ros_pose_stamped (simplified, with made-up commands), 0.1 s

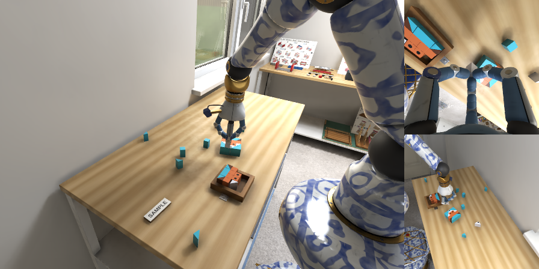R 459 -117 92, 1 0 -100, 37 -93 1, 7, tips 0 -13 132, 10 5 132, -10 6 133. Base. Camera 247 479 489, 40 -75 -52, -87 -50 5
pose: {position: {x: 0.4588, y: -0.1172, z: 0.0921}, orientation: {x: 0.982, y: 0.187, z: 0.005, w: 0.002}}
gripper: {position: 0.0073}
thumb: {thumb_x: 0.0000, thumb_y: -0.0126, thumb_z: 0.1322}
index: {index_x: 0.0096, index_y: 0.0052, index_z: 0.1323}
middle: {middle_x: -0.0098, middle_y: 0.0059, middle_z: 0.1328}
base: {forward: 0.0000, left: 0.0000, turn_left: 0.000}

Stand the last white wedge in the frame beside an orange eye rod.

pose: {position: {x: 0.4105, y: -0.0734, z: 0.0909}, orientation: {x: 0.988, y: 0.153, z: 0.000, w: -0.001}}
gripper: {position: 0.0051}
thumb: {thumb_x: 0.0000, thumb_y: -0.0122, thumb_z: 0.1319}
index: {index_x: 0.0077, index_y: 0.0049, index_z: 0.1318}
middle: {middle_x: -0.0082, middle_y: 0.0055, middle_z: 0.1321}
